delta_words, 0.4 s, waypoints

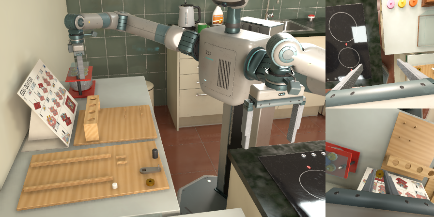R -406 552 1449, 0 100 -1, 30 -1 -95, 29. L 288 479 736, 0 100 0, -98 0 -21, 128. Base. Camera 743, -1 46 89, 100 1 0

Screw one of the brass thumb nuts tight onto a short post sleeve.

R left 61 up 10 away 127 cw 1 close 8 L right 0 B500500500
